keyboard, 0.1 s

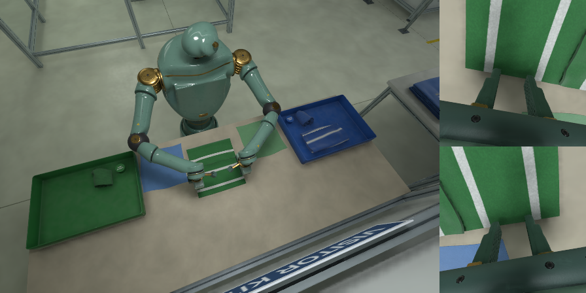R -77 1046 317, -1 100 5, 30 5 -95, 36. L 158 1046 395, -2 100 5, -30 -6 95, 36. Base. Camera 1094, 4 89 46, 100 -4 0

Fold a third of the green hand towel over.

-
